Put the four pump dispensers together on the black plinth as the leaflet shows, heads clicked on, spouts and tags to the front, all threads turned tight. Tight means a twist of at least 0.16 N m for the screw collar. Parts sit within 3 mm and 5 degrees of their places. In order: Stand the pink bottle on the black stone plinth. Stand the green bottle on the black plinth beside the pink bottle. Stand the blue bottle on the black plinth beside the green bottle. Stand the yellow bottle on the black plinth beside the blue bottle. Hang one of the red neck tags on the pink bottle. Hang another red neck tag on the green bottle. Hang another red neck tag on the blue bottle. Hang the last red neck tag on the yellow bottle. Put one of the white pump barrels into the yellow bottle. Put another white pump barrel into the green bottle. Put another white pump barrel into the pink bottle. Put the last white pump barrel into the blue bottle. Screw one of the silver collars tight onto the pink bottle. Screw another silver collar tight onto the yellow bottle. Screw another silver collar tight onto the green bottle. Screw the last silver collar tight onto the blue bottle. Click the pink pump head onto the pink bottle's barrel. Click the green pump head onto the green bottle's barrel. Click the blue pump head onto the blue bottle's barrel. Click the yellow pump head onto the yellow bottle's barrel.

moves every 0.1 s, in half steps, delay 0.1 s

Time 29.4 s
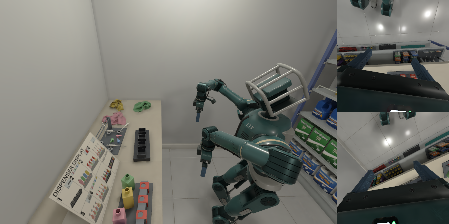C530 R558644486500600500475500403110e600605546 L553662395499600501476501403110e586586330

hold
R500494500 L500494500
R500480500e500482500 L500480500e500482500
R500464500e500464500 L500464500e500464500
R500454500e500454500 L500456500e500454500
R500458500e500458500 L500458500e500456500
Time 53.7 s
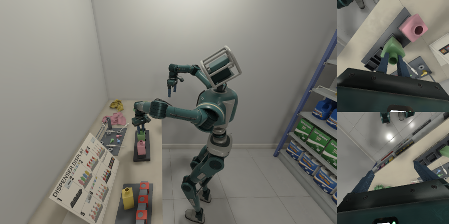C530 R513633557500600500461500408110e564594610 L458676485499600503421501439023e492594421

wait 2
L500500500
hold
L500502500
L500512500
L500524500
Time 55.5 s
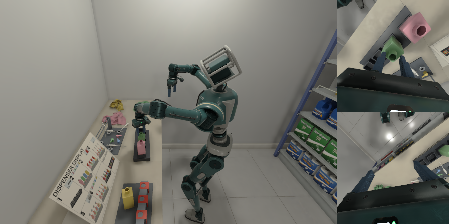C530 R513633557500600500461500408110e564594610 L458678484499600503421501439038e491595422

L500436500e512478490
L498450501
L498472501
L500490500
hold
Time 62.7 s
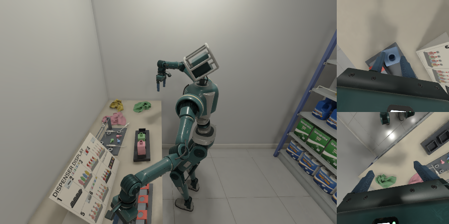C530 R489633585500600500461500408110e540594638 L455684329472592471426498567042e520645401

L500512500
hold
L500500500
L500500500500500500474
hold
hold
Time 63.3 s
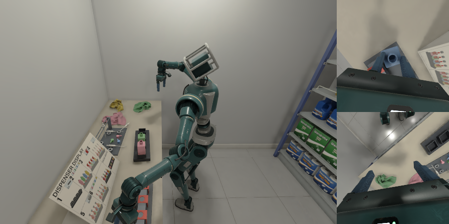C530 R489633585500600500461500408110e540594638 L455687329472592471426498567041e520646401

hold
hold
hold
L500500500500500500492
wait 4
L500470500
L500438500500502500500
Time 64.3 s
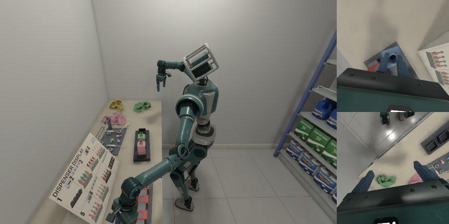C530 R489633585500600500461500408110e540594638 L455687329472592471426498567023e520646401

L500410500502506499500
L500396500501510497500
L499386498501512497500
L500384500502512496500
L500386507502512496500
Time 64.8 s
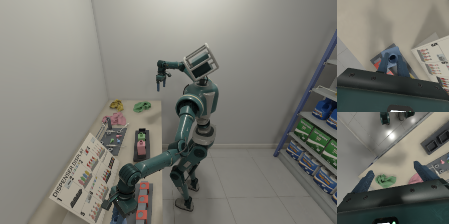C530 R489633585500600500461500408110e540594638 L455664329471592474430499572023e518636399

L498392523501514497500
L497412552501516497500
L497436580501516497500
L498468601501516497500
L498490613502518496500
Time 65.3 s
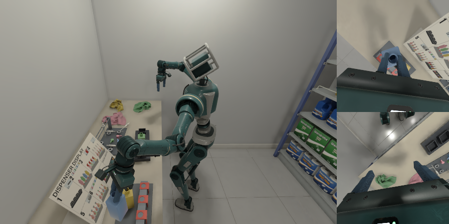C530 R489633585500600500461500408110e540594638 L455639340470593478441500580023e514629398

L499502617502518496500e537538498
L499504617503518498500e540524496
L501504618505520497500e539510494
L499502617505520497500e535502495
L499502617503520498500e527496494
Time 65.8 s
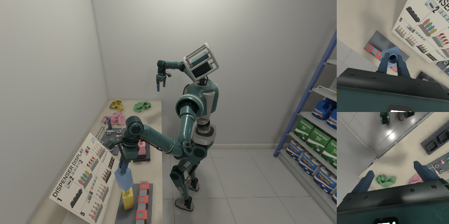C530 R489633585500600500461500408110e540594638 L455637370469594483455501589023e524637398

L500502619503522498500e521496496
L500502619504522500500e511496498
L498502620504520500500e497494499
L497504618502520499500e490494499
L497502618502522499500e481490500
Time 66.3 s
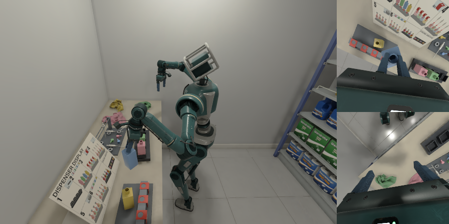C530 R489633585500600500461500408110e540594638 L455637401468594490472500596023e528636397

L498502620503522501500e475486502
L498500620503522501500e472480501
L498502620503520501500
L498502620504520500500
L498502620503522501500
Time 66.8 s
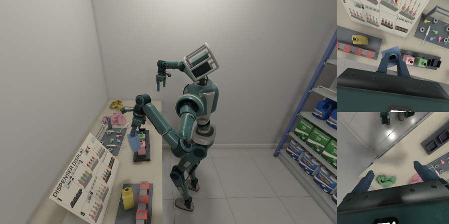C530 R489633585500600500461500408110e540593638 L455637431467594496491501600023e521631397

L498500620503522501500
L498500620503520501500
L498500620503518501500
L498500620501518502500
L499500617502518503500
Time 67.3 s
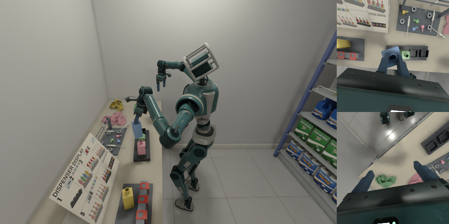C530 R489633585500600500461500408110e540593638 L454637463467594503509500600023e506619401

L499502617504518502500
L499504617503518501500
L498516615501516502500e440426566
L499534607502516503500e450436567
L499564577502514503500e466462548
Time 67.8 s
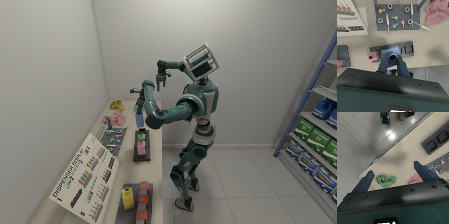C530 R489633585500600500461500408110e540594638 L454639493466594509525500597023e488600415

L500592548503514501500e479480530
L501610521503512501500e487498513
L502608506501512502500e489502512
L503588501501508502500e490504506
L502562499e490502511
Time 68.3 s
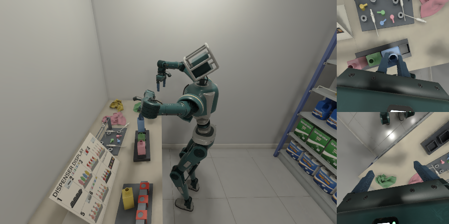C530 R489633585500600500461500408110e540594638 L454661505466593513537501593023e482595424

L502532499e495500503
L502512499e499500498
Le501500497
hold
hold
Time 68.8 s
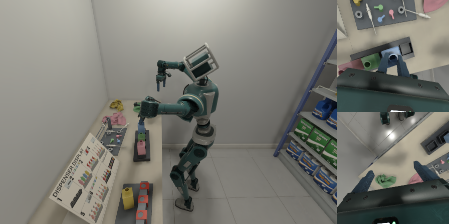C530 R489633585500600500461500408110e540594638 L454670505465593514538500593023e480595426

L503512501502502499500e500498500
L503522501503502501500e498500501
L503522501503502501500e498496504
L503518501e498496504
L501514502e497494507
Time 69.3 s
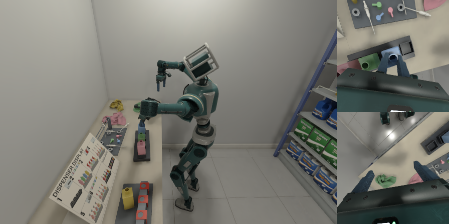C530 R489633585500600500461500408110e540594638 L455674505466593516539499592023e480595426

L500514500
L498512501
L500514500
hold
hold
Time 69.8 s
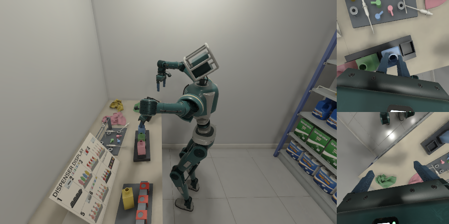C530 R489633585500600500461500408110e540594638 L455677505465592516539499592023e479595428

L502500499502500499500
hold
hold
L500512500e495494510
L500524500e491488520
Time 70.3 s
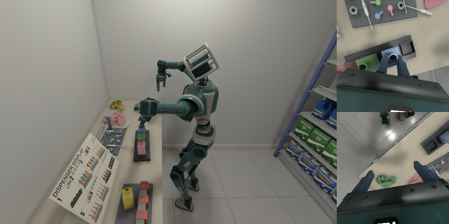C530 R489633585500600500461500408110e540594638 L455678505465592517539498592023e479595427

L500528500e490494518
L500522500500500500515
L502512499
hold
hold
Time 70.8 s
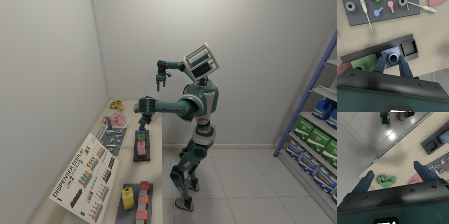C530 R489633585500600500461500408110e540594638 L455683505465592517539498592037e477594431

hold
hold
Le500488507
Le501466523
L499498503e502448537
Le504442543
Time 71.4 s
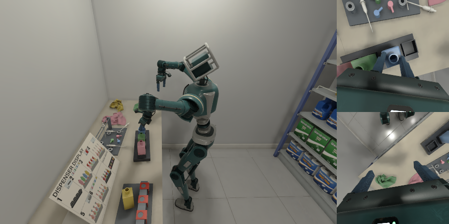C530 R489633585500600500461500408110e540594638 L455683505466592517539498592038e477591432

Le507442548
L499500498e508446550
Le507464533
hold
hold
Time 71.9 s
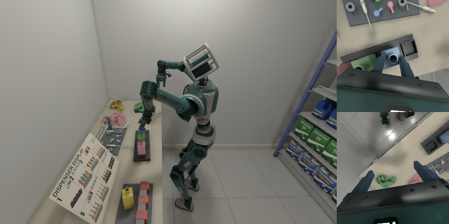C530 R489633585500600500461500408110e540594638 L455683505466592516539498592038e478578444

hold
L501474497e514498474
L500450486e531502440
L499450451497500495500e550512407
L500464415495502489504e567520396
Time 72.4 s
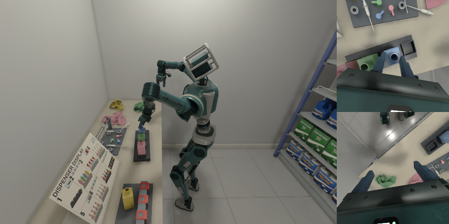C530 R489633585500600500461500408110e540594638 L455676503466592516539498592038e482578438

L503482396493502485500e575530398
L502494392492502484500e572538412
L503502389491502482500e570538424
L503502389491502482500e567522445
L505500388490502480500
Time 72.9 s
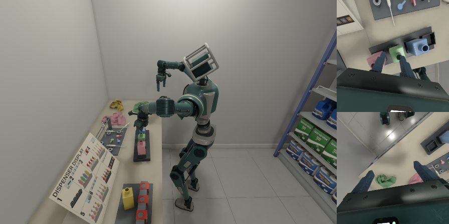C530 R489633585500600500461500408110e540594638 L454672475478597511541498591042e500586413

L502498385487502480500
L501498383487502480500
L501500383487500480500
L501498383489500479500
L501496383489502479500
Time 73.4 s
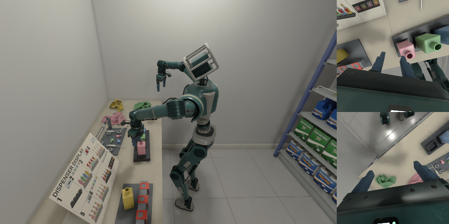C530 R489633585500600500461500408110e540594638 L455672446496600503542499591042e513585407

L502496385489502479500
L502498385487502480500
L502498385487500480500
L502496385489500479500
L501496386490502480500
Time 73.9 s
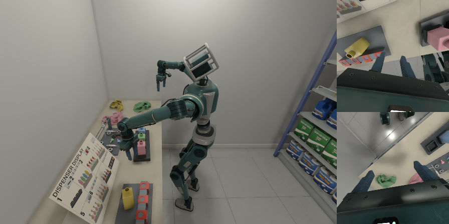C530 R489633585500600500461500408110e540594638 L455671415514599493543500590042e514585407

L501496386489502483500
L501496386489502483500
L501496386492502484500
L498504390493502485500
L499512398492500488500
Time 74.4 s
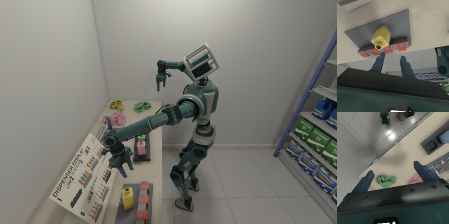C530 R489633585500600500461500408110e540594638 L455670386529595487545499589042e509592406

L501524431493500493500
L502532466
L500524488
hold
hold
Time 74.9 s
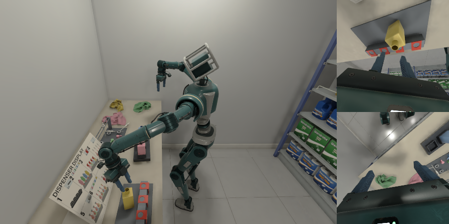C530 R489633585500600500461500408110e540594638 L455676373533593484545500589042e504601404

hold
hold
L499518503
L499536506499502503500
L500546504
L499546503499502503500
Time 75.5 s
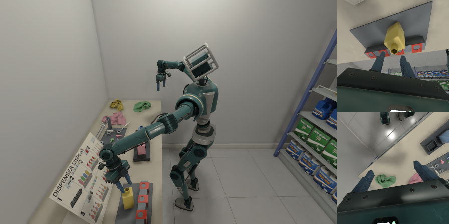C530 R489633585500600500461500408110e540594638 L455680374532593483545501589042e504603404

L500538500
L500526500
L500512500
hold
hold
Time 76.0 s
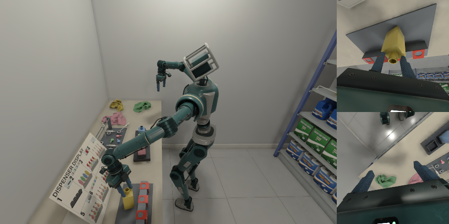C530 R489633585500600500461500408110e540594638 L455688374531593482546501589042e503607403

L500500500500500500474
hold
hold
hold
hold
hold
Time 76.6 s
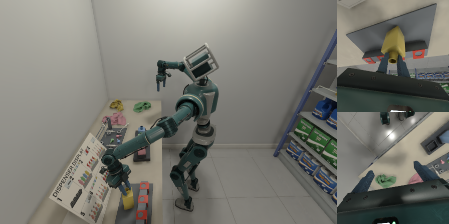C530 R489633585500600500461500408110e540594638 L455688374531593482546501589022e503607403

L500500500500500500493
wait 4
L498472501500498500500
L498440501500496500500
L498408501499492503500
L501392502499488503500
L500384500502484503500
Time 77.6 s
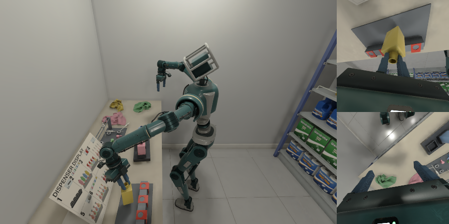C530 R489633585500600500461500408110e540594638 L454674374531594483542502591022e505600404

L499386503502482503500
L498388508499480503500
L498392523499480503500
L498412553501480502500
L498438582501480502500
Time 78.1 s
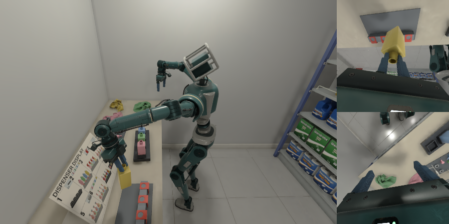C530 R489633585500600500461500408110e540594638 L454644378530595489526503596022e508587408

L499468603501478502500
L498488613502476503500
L497498618502476503500
L497500618502474503500
L497502618502474503500
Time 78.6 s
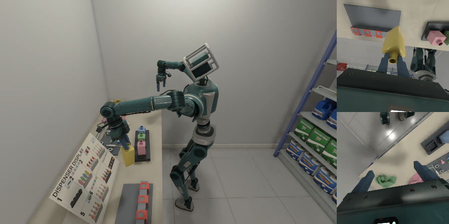C530 R489633585500600500461500408110e540594638 L454638406530595496506502600022e512577412

L497502618502474503500
L497502618501474502500
L495502619503474501500
L495502619503474501500
L496502616503472501500
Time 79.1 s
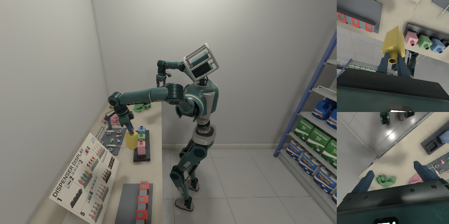C530 R489633585500600500461500408110e540594638 L454638437529596504483501598022e510571418

L497500618503472501500e476488525
L495500619503472501500e473494524
L495502619503474501500e468500520
L495502619503474501500e464506521
L495502619504474500500e458512520
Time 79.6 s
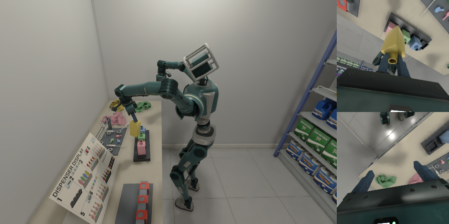C530 R489633585500600500461500408110e540594638 L454638468527596512460500592022e503568426

L494500618504474500500e455512526
L494500618504474500500e452512533
L495500619503476498500e450514537
L495500619503476498500e446520542
L493504619503476498500e445522544
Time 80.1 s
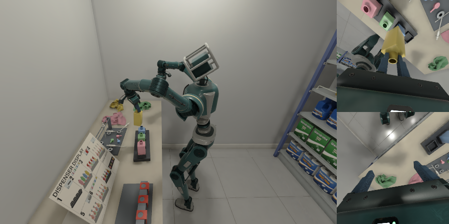C530 R489633585500600500461500408110e540594638 L453638499526595519441500581022e491570434

L492516614504478500500e445528547
L494532606504480500500e446534549
L496564579503480498500e455536538
L498592549503480498500
L498608523505482497500
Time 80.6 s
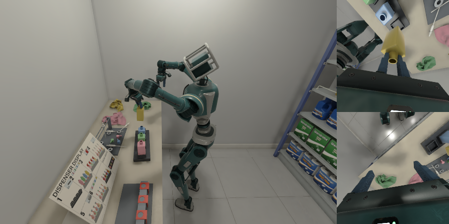C530 R489633585500600500461500408110e540594638 L453648525524594526427500568022e478577447

L497610507503486498500
L497590499502490499500
L499562498
L499532498
hold
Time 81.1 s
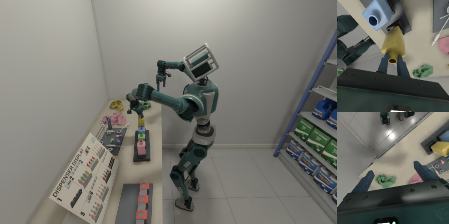C530 R489633585500600500461500408110e540594638 L453670527523593530421500561022e472584451

hold
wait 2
L500510500503498501500e496512493
L501518502
L503520501503500498500
L501514502502500499500
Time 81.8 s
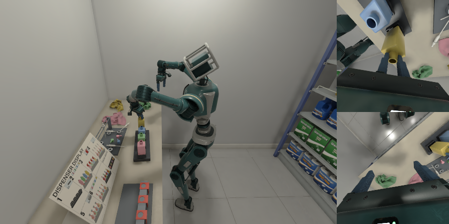C530 R489633585500600500461500408110e540594638 L453672527523592531420499560022e471587450

L500512500
L500512500
L502514499
L500514500
L500510500
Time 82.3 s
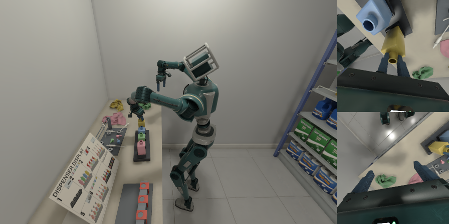C530 R489633585500600500461500408110e540594638 L453676527523592532420499560022e470588451

hold
hold
hold
L499512498
L499524498
L499528498
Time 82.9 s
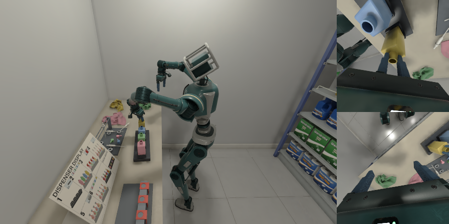C530 R489633585500600500461500408110e540594638 L453678527523592532420499560022e469589451

L500522500500500500515
L500512500
L500504500
hold
hold
